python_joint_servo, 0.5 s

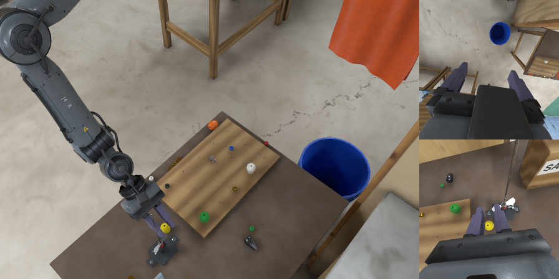R joints 15 80 -82 88 22 -6 -94, 384 -558 80, 71 0 -71, 0 -100 0, 25. L joints 139 -9 129 78 74 52 -149, 541 374 592, 0 0 -100, 0 -100 0, 94. Torso joints 647. Base. Camera 710 -742 1040, -37 40 -84, 74 68 0
right.servo_j([0.266, 1.392, -1.425, 1.528, 0.378, -0.112, -1.648])
right.gripper.move(0.025)
left.servo_j([2.419, -0.166, 2.257, 1.364, 1.298, 0.911, -2.596])
left.gripper.move(0.094)
torso.move(0.647)
base.move(0.000, 0.000, 0.000)

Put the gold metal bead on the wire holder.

right.servo_j([0.267, 1.383, -1.419, 1.588, 0.374, -0.175, -1.675])
